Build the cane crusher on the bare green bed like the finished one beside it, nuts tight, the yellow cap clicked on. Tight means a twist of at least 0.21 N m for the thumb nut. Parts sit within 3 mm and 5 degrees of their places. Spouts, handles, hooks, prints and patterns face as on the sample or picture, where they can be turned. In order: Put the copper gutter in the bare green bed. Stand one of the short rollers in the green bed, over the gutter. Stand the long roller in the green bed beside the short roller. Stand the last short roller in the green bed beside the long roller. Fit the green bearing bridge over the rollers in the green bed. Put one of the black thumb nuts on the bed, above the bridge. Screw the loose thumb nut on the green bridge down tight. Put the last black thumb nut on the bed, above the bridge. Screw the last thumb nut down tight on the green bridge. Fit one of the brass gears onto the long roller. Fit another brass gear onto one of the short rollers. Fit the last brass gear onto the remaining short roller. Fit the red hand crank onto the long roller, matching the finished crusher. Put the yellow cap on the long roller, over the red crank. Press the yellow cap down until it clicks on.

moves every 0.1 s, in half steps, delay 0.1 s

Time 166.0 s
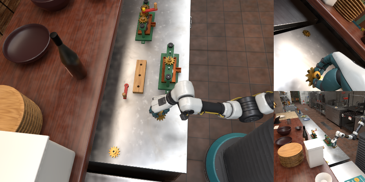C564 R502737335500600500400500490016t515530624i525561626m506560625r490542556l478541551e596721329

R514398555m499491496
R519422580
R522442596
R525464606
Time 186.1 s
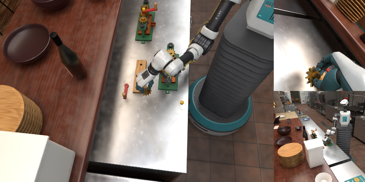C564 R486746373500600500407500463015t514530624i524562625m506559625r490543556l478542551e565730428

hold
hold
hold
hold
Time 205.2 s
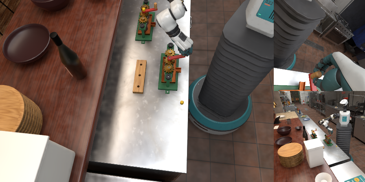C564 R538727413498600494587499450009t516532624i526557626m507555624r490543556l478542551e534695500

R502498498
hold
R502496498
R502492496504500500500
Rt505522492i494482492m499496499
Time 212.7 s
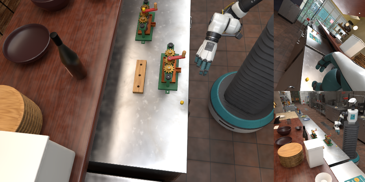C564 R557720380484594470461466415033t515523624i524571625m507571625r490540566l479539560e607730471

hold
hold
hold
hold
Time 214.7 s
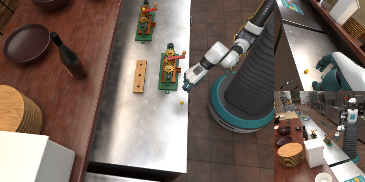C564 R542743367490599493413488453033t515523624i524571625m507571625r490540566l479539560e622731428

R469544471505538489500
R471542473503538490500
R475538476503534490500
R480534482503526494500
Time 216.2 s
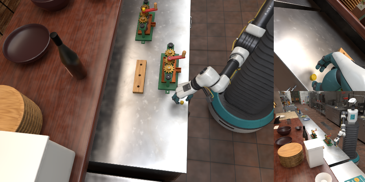C564 R534759359500600500401500487033t515523624i524571625m507571625r490540566l479539560e617721417

hold
hold
R502502500
R502508500502500500500
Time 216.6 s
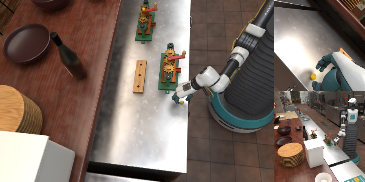C564 R534759359500600500401500487033t515523624i524571625m507571625r490540566l479539560e617722417

R502520502
R502526500
R502524502
R502514500
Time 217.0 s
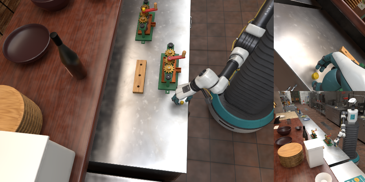C564 R533765359500600501401500487033t515523624i524571625m507571625r490540566l479539560e617722417

R502506502
hold
hold
Rt500506500i500495500m500495500
hold
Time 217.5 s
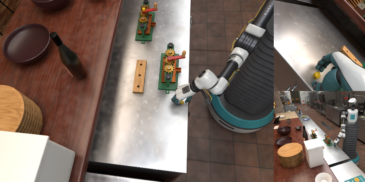C564 R534766359500600501401500487032t515523624i524570625m507571625r490540566l479539560e617722417

Ri500495500m500495500
Rt500505500i500495500m500495500
Ri500495500m500495500
Rt500504500i500495500m500495500
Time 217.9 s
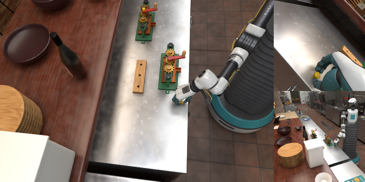C564 R533766359500600501401500487018t515530624i524563625m507563625r490540566l479539560e617722417

Rt500504500i500495500m500495500
Rt500500499i500499500m500495500
Rt500502499i500498499m500499499
Rt501509498i499496499m499498499r500500499l500501499
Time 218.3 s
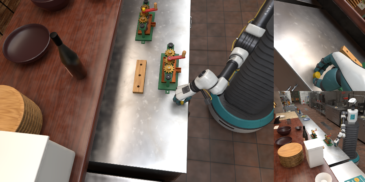C564 R533766359500600501401500487014t515531625i524560626m507559626r490540566l479539560e617722417

Rt501515496i499494498m499496498r500500497l500500497
Rt501512497l501500497
Rt501511497i499493498m500495498r500500497l501500497
Rr500500497l501501497
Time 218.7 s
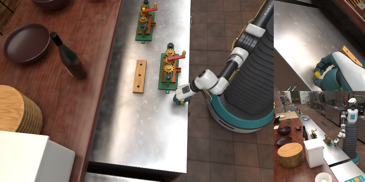C564 R533766359500600501401500487011t515534624i524560626m506559625r490540563l479539557e617722417

Rr500500497
Rr500500497l500500498
Rt502512497r500500497l500500498
hold
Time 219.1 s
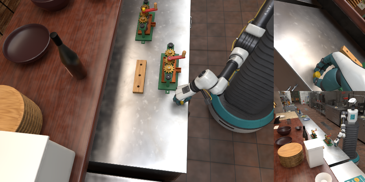C564 R533766359500600501401500487011t515533624i524560626m506559625r490540560l479540554e617722417

R504492500
R504482500r499501498l500501499
R502462500
R502438500
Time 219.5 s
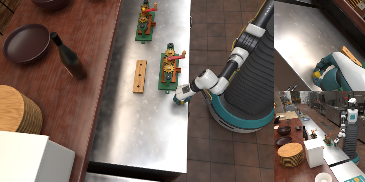C564 R534764359500600501401500487011t515534625i524560626m506559625r490541557l479540552e617722417

R502414500i498492497r500501499l500501499
R502394500
R502384504
R501378508r500502499
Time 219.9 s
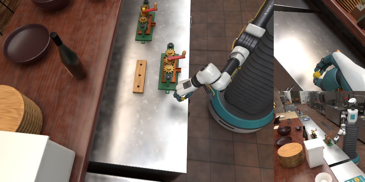C564 R533747359500600500401500487011t515534625i524560625m506559625r490542556l478541551e615718414

R497388528t501512496m500495498
R488404556t501514495m500494497
R481434586500502502500t502515495i498491497
R475458605
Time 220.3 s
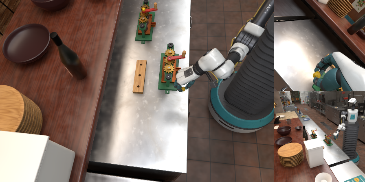C564 R532727366500600500401500487011t515534624i524560625m507558625r490543556l478541551e609716417

R472478616
R472486616
R472490616500500500500
R474492613
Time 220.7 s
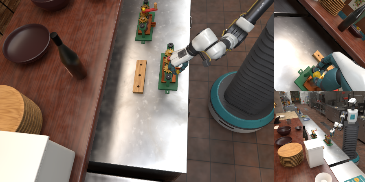C564 R526723389499600500401499488010t515534624i524560625m507558625r490543556l478541551e600721436

R475496605498500502500
R479502589
R486510562
R495516533
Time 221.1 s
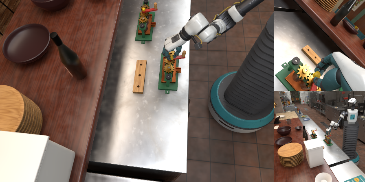C564 R520723409498600499401498488010t515534624i524560625m507558625r490543556l478541551e594720460

R501516510
hold
hold
hold
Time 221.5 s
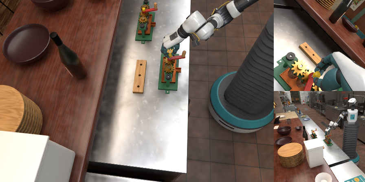C564 R520726411498600499401498488010t515534624i524560625m507558625r490543556l478541551e594720463

hold
R502500502502500498500
R500504502
R500508500502500498500
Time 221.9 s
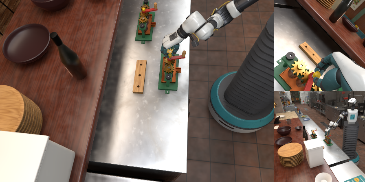C564 R520727412499600500401499488010t515534624i524560625m507558625r490543556l478541551e594720463

R502510500
R504510500
R504512500t501515495
hold
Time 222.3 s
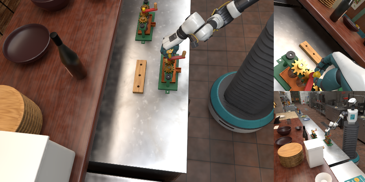C564 R520728412499600500401499488010t515534624i524560625m507558625r490543556l478541551e595721463

R502512500502500498500
hold
hold
R504508498
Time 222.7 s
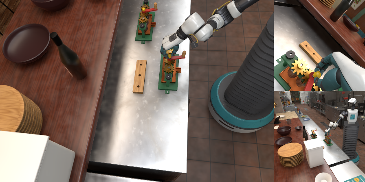C564 R519729412499600500401499488010t513534624i524559625m507559625r490543556l478541551e595721463

R504508498502500500500
R504506498506500501500t504515495
R506504495508500503500
R505502493513500505500
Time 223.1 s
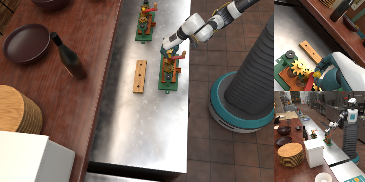C564 R519729412498600503401498488010t514534624i524560625m507558625r490543556l478541551e595721461

R506502495515500504500
R506500495515500504500
R504498496515500504500
R504498496515500506500
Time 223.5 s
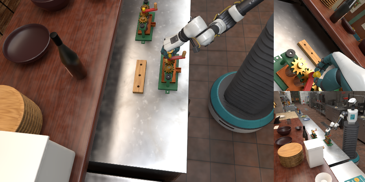C564 R520728411495599512401496488010t514534624i524560625m507558625r490543556l478541551e597723454

R504498496513500507500
R504500498
R504502498504500502500
R504504500
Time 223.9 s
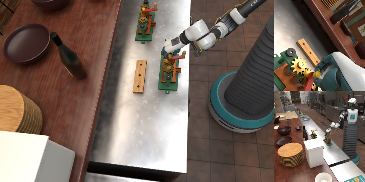C564 R520729411492598518401494487010t515534624i524560626m507558625r490543556l478541551e599724451

R504502500
hold
hold
hold
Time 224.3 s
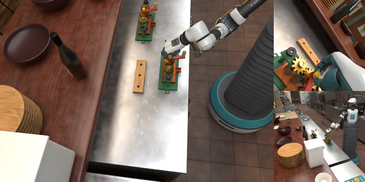C564 R520729411492598519401494487010t515534624i524560626m507558625r490543556l478541551e599724451

R502498502496500500500
R502498502494500501500
R502498504492500499500
R502498504492500499500
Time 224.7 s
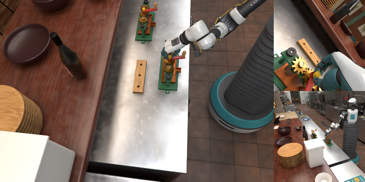C564 R520730411492599515401494488010t515534624i524560626m507558625r490543556l478541551e599724453

R502498504490500499500
R502498504490500499500
R502498504490500499500
R502498504492500501500
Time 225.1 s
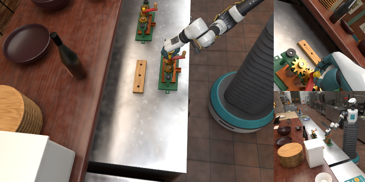C564 R520730411493599508401494488010t515534624i524560626m507558625r490543556l478541551e598724458

R502498502
hold
hold
hold
hold
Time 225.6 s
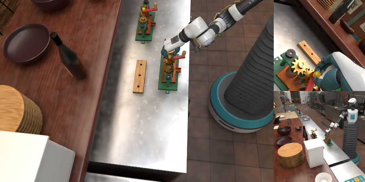C564 R520730411492599507401493488010t515534624i524560626m507558625r490543556l478541551e598724459

Rt501508498i499495498m500497499
Rt500499500i500499500m500499500
Rt500498500i500502500m500502500
Rt500496500i500504500m500504500
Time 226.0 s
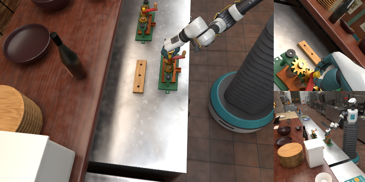C564 R520730411493600507401493488013t515532624i524561626m507559625r490543556l478541551e598724459

Rt500494500i500507500m500508500r500499502l500499501
Rm500507500r500496504l501497503
Rr500499505l501498505
Rr500499503l500499503
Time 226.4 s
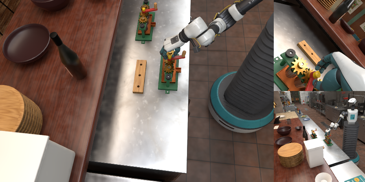C564 R520730412493600507401493488026t515526624i524568626m507567625r490541559l479539554e598724459

Rr500501504l500500502
Rl500501503
Rr500501503
Ri500499500r500500502l500500503
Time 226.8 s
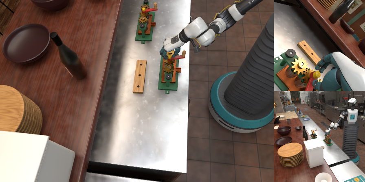C564 R520730411493600507401493488027t515526624i524568626m507567625r490542563l478540558e598724459

hold
R502494500r500499501
R502486500r500499501l501500501
R504476502
R504470502497500508500
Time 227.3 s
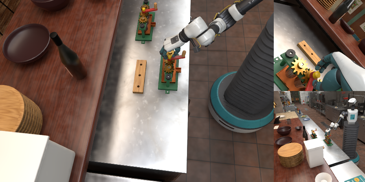C564 R520729411493599507401493488026t515526624i524567626m507567625r490541565l479539560e597723459

R506470501494500517500r500500501
R506476501491498525500
R508482503489498531500
R508486503489498531500
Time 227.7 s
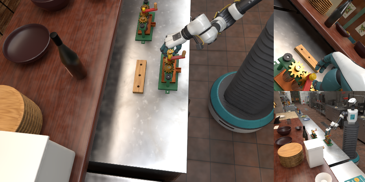C564 R520724412480598502403481488026t515526624i524567626m507567625r490540566l479539560e600725465

R508490501491498527500
R506492499494498519500
R504494500495500513500
hold
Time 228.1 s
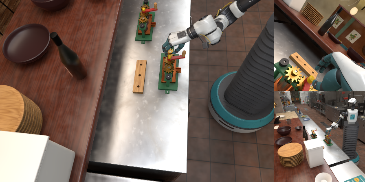C564 R520723412464593496407464488026t515526624i524567626m507567625r490540566l479539560e604728470

hold
hold
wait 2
Rt505502500i500505500m500501501
Rt527513498i502525500m500512503r500499504l500500501
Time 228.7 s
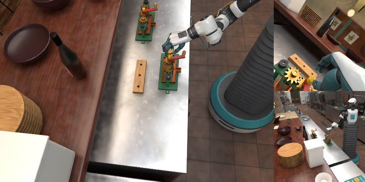C564 R520723412463593496408463489027t516526624i524568626m507567625r490540566l479539560e604728471

Rt546533486i502547493m500543503r498509534l499500514
Rt546550469i502562477m498570488r493551553l493521539
Rt521558457i501546476m498566477r493595531l483563536
Rt493549461i500524483m498538479r495588500l480577511
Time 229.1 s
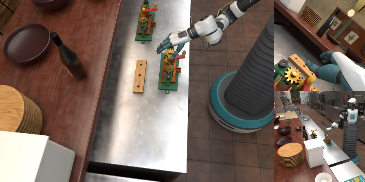C564 R520723412463593496408463489044t571575596i526632608m505636618r484590622l472562601e604728471

Rt486528478i500509492m499514488l487556489
Rt494509492i499500501m499502498l498518491
Rt498494505i493478517m499480513r500495504l500504498
Rt495479512i490445527m499433517r502457516l502485509
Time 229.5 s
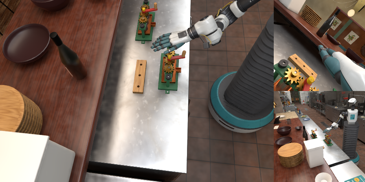C564 R520723412463593496408463489023t559601576i524634607m504644611r483637605l460615592e604728471

Rt484465513i493423520m501404485r505414497l510443507
Rt472456503i498433505m502422457r506416460l516426479
Rt472463495m502464457r505451451l513446458
Rt481476495i501486497l509481466
